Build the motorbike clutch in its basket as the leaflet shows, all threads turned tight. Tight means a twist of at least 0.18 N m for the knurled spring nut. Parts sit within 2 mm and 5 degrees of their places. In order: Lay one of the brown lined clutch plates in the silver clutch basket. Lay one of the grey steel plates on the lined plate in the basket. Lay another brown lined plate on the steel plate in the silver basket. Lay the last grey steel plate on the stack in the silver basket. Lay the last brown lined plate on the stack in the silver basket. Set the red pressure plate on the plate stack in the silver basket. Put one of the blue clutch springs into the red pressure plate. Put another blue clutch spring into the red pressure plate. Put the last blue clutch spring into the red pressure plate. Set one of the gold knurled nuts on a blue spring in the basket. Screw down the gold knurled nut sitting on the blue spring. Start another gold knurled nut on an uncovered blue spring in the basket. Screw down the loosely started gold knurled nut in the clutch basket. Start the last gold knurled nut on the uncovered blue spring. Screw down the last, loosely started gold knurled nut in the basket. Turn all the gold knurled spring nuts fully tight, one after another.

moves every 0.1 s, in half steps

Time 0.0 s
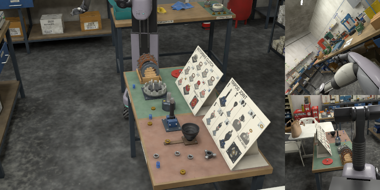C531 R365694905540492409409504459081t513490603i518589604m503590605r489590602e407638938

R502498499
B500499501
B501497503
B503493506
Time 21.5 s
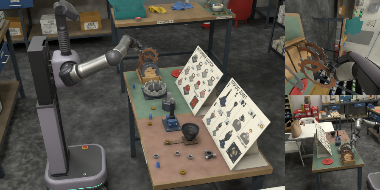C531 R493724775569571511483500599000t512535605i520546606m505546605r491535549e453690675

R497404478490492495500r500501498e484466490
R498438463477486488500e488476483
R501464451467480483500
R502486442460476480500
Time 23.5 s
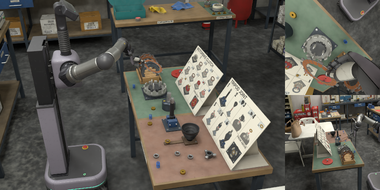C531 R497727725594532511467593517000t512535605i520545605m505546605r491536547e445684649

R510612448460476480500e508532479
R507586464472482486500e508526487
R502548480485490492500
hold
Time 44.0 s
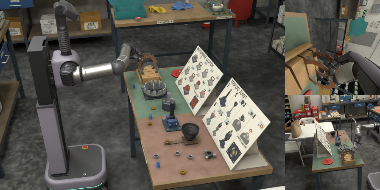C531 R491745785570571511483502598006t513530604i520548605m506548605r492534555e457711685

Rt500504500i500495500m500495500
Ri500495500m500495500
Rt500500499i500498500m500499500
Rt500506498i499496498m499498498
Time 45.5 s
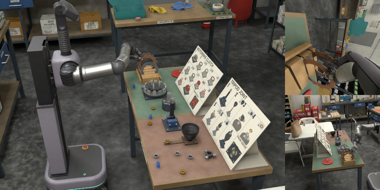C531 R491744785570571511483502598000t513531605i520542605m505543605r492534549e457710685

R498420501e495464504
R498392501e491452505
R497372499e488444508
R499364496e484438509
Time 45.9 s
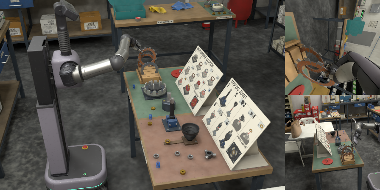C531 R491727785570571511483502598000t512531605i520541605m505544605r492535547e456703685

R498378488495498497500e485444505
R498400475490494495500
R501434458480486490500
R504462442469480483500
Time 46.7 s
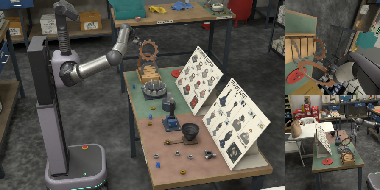C531 R493712768579562505467535588000t512531605i520541605m505544605r492535547e454692678

R506514414455472479500e499496446
R505514412455472479500
R505514412455472479500
R505514412455474477500
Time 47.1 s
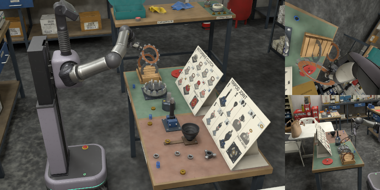C531 R494713755584554504461556573000t512531605i520541605m505544605r492535547e453692668

R506514414455474477500t503516494i498496498m500494497r500501499e490494444
R506516414455474477500e490498444
R506518416455472479500e490502444
R506524416455472479500e488502443
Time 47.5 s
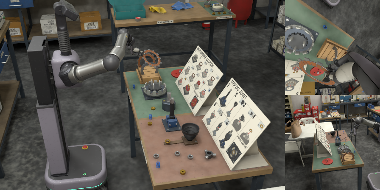C531 R495716739590542505460579546000t512531604i519541605m506544605r492536546e452691659

R507534418455472479500e488508443
R508546422457474478500
R510566427457474478500
R510586434458474480500
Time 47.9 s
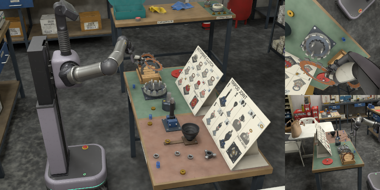C531 R497723728594534510465591523000t512531605i519541605m506544605r492536546e449692650

R509606438458474480500e495534458
R509612444462476481500e498544463
R507586462472484486500
hold
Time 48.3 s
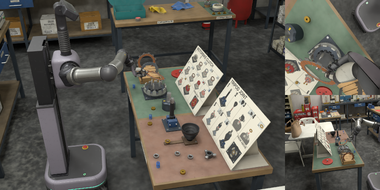C531 R499740718595526516474597497000t512531605i519541605m506543605r492536546e449698644

hold
hold
R498500501
hold
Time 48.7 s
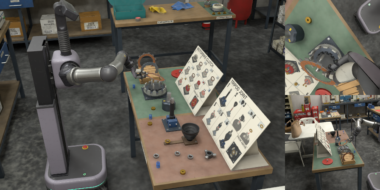C531 R499742718595526516475597495000t512531605i519541605m506543605r492536546e449699643

R501510502507500502500
R503528503520500502500
R505542503524500503500
R504546501520500502500
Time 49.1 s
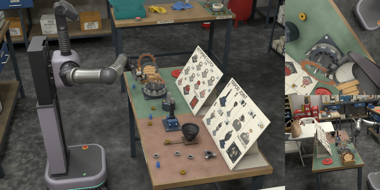C531 R499745718595526518474596503000t512531605i519541605m506543605r492536546e449702641

R503544501
R499540503
R499538503e504522501
R496538501e505522503
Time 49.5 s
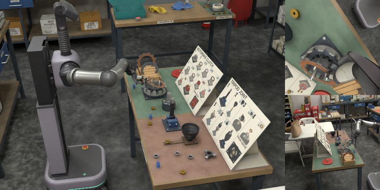C531 R500753718595525519473596507000t512531605i519541605m506543605r492536546e449705640

R498530501i499497498e504522501
R498518501e503512501
hold
hold
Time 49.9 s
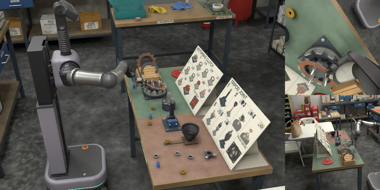C531 R500756718595525519473596507000t512531604i519542605m506543605r492536546e449708640

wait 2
R492502501t502508498i500498500m500497499
R483504499t501500500i500501500m500499500
R476508497t500498500m500501500
R472508497t499497499i499502500m500503499
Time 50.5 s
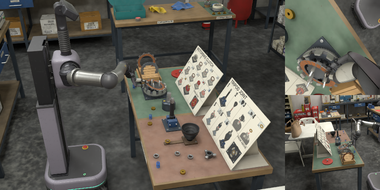C531 R498757718595525519473596507002t513530605i519543606m506544605r492536546e449708640

R470510497t499497499i499503500m500504499
R472512497t500495500i499509500m500506500r500499502
R472514497t500498500i500508500m500506501r500499504
R473512496i501506500r500500505
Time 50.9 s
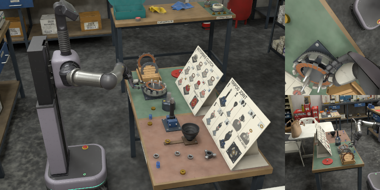C531 R494759717595525519473596507010t512526604i518548606m506549605r492536547e449708639

R479506499i501502500r500499505
R487502500i501500500r500499504
Rr500499504
Rr500499503
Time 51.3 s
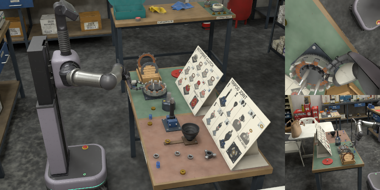C531 R491760717595525519473596507013t512526604i519552606m506552605r492534554e448709638

Rt501501500
hold
R498484507508506506500t501500500i500501500
R497454518524516515500t500499500e497492497
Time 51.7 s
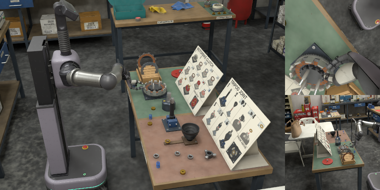C531 R491759717595526518472595510013t513527604i520552606m506552605r492534556e448708638

R496428527539526523500e496484499
R494412533547530527500e496482499
R494414540549532528500e499482504
R493422549552532529500e504486513
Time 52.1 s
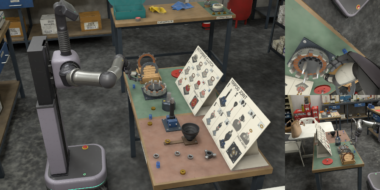C531 R490746722593536510462584539014t513526604i520553606m506552605r492534556e448706638

R492438559552532529500e511494522
R490452571552532529500e517500532
R489464577550534530500
R488474586552534529500
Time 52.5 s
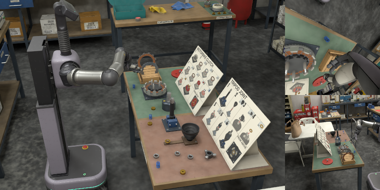C531 R489739731588548506460565564014t513526604i520553606m506552605r492534556e450705643

R488484590552532529500
R487490595552532529500e524522553
R486494597552532529500e523526558
R486496597552532529500e522530560
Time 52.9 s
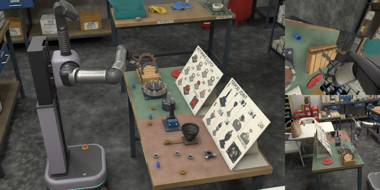C531 R487738746580560506466537586014t513526604i520553606m506552605r492534556e454707651

R486496597552532529500e519534559
R486496597552532529500e517540560
R486498580544528524500
R490498552
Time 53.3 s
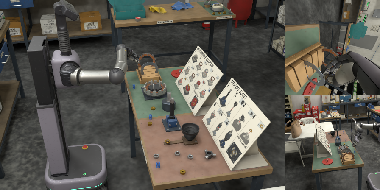C531 R485738763570570511481504598014t513526604i520553606m506552605r492534556e457713661

R495498525513508506500
hold
R499498503
hold
R501502502
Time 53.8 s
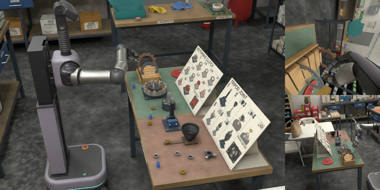C531 R484738764569571512483500598014t513526604i520553606m506552605r492534556e457714663

R516520503
R533538506
R542546507
R542544507
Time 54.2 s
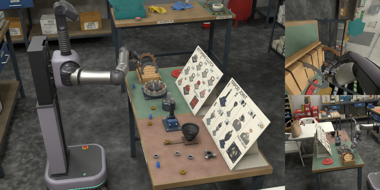C531 R490743765569571512483500598014t513526604i520553606m506552605r492534556e458716664

R533536506
R527530504
R516518503
R509510501
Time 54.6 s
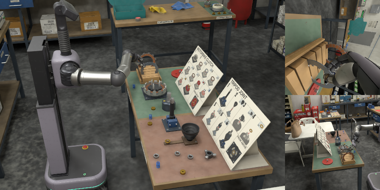C531 R494748766569571512482500598014t513526604i520553606m506552605r492534556e458719665

hold
hold
hold
Rt500503500i500495500m499496500
Rt500504500i500494500m499495500
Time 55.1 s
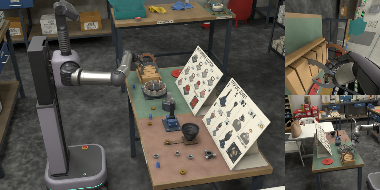C531 R494748766569571512482500598011t513527604i520551606m505550605r492534556e458719665

Rt500504500i500494500m500495500
Rt500504501i500493500m500495500
Rt500504501i500494500m500495500
Rt500504500m500495500
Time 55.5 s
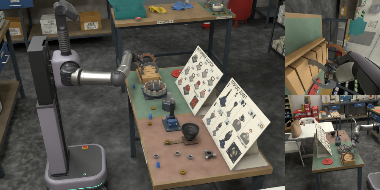C531 R494748766569571512482500598002t513531605i520545606m505545606r492534556e458719665

Rt500505499i500497499m500499499
Rt500508497i499495498m500498498r500500499
Rt501514495i498492497m499495497r500500497
Rt502518493i497490496m499492496
hold
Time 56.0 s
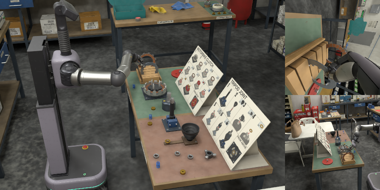C531 R494748766569571512482500598000t513533605i520543606m505543605r492534553e458719665

Rt502517493i497490496r500500498
Rr500500498
R498488501r500500498e500502500
R498468501
R498438501i497489496r500500498
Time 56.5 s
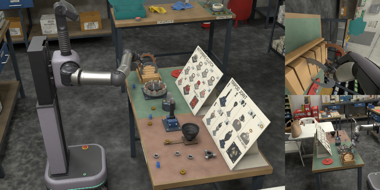C531 R494746766569571512482500598000t513533605i521543606m505543605r492534551e458719665

R498406501
R498386501e498446507
R497378499i495491496r500501498e496444508
R497390490497498497500e495450504
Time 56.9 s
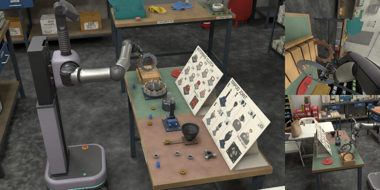C531 R494731766569571512483500598000t513532605i521540605m505543605r492534549e457711666

R496414482487494494500t502519492i496494497
R497442472477488487500
R498464463467482481500r500501499
R500482456462478479500
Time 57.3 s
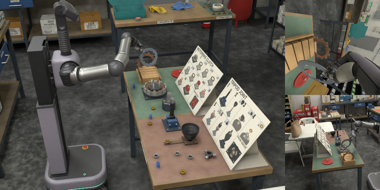C531 R494719762573568509477511597000t512532605i519540605m505543605r492535547e456703665

R499494452458476476500
R500502449456476476500e493484479
R500506448456476476500
R500508448456476476500
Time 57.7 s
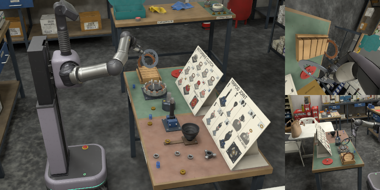C531 R495719753580560504468537587000t512532605i519540605m505543605r492536547e455700662

R499508446456476476500
R499510446456476476500
R499508446456476474500i499495498r500501500e491490473
R500512448456476474500
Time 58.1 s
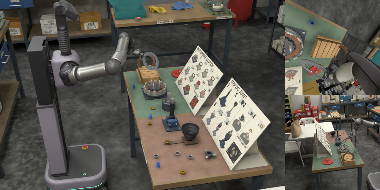C531 R495720743588548502464564568000t512532605i519540605m505543605r492536547e453697658

R502512447456476476500
R501514445456476476500
R501518445456476476500
R501524445456476476500
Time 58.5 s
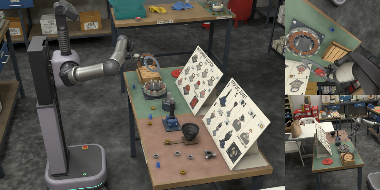C531 R496723734593536505466583545000t512532605i519540605m505543605r492536547e452696653

R503528444456476476500e489504468
R503540444456476476500
R505554446456476476500
R509570444456476476500
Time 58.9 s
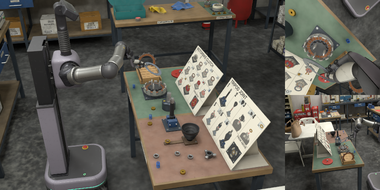C531 R497728726596527509472593522000t512532605i519540605m505542605r492536547e450696647

R511588444456476474500e493528466
R508582455464480480500e497534472
R503554472477486487500e498524482
R501524489
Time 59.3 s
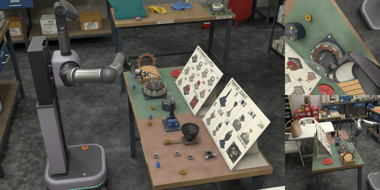C531 R499741718597518517482598498000t512532605i520541605m505542604r492536547e449701643

hold
hold
hold
R506518504510500499500
R513534506519500500500
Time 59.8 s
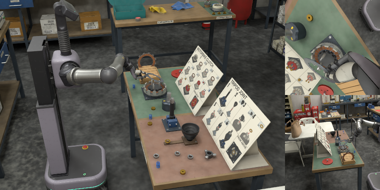C531 R499742718597517517483599498000t512532605i520541605m505542604r492536547e449702642

R512546504518500498500
R508546504
R501544502
R499540503t503520491m500494497
